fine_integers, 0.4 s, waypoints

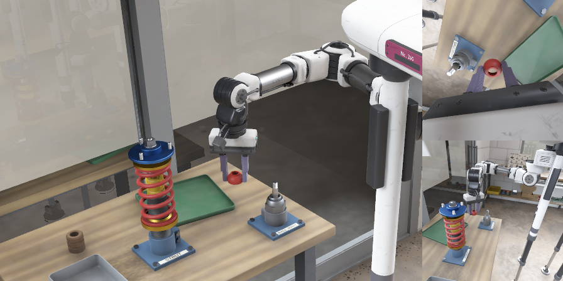R 493 342 136, 1 1 -100, 51 86 1, 38. Base. Camera -935 875 991, 85 -28 -44, -35 -93 -7
49283,34233,13571,8357,30231,186,3786,0,0,0

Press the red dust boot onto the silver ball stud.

43942,26522,16500,5992,30770,30,2631,8,2,-1
